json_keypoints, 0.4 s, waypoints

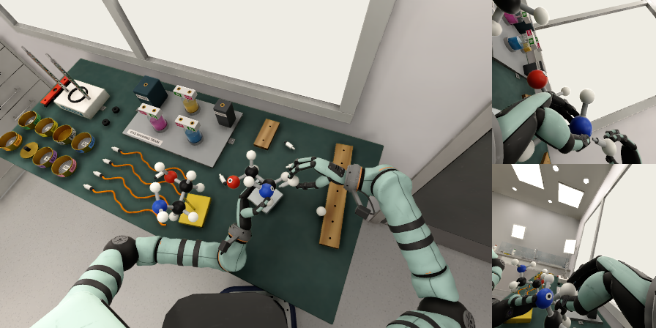R 415 -207 238, -4 81 -58, 63 47 62, 19, tips 13 23 104, 18 55 105, 3 54 105. L 407 -123 186, 30 -80 52, -95 -29 10, 30, tips 13 -18 104, 18 -60 105, 3 -61 105. Base. Camera 148 -155 850, 46 10 -88, -2 -99 -13
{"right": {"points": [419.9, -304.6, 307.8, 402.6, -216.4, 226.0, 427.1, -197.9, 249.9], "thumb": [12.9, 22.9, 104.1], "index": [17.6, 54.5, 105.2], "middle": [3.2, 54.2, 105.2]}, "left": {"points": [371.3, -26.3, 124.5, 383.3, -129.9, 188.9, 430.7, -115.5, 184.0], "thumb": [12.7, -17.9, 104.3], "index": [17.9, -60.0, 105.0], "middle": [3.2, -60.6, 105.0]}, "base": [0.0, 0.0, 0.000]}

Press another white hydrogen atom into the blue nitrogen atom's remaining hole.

{"right": {"points": [418.7, -294.3, 301.5, 406.3, -200.7, 226.4, 421.3, -189.6, 241.7], "thumb": [13.9, 37.9, 99.8], "index": [17.0, 45.2, 102.3], "middle": [3.6, 48.5, 102.9]}, "left": {"points": [371.1, -26.2, 124.6, 390.1, -127.7, 188.3, 423.5, -117.5, 184.8], "thumb": [14.6, -34.1, 100.4], "index": [17.4, -50.5, 102.9], "middle": [3.4, -54.5, 103.3]}, "base": [-0.2, -0.2, 0.000]}
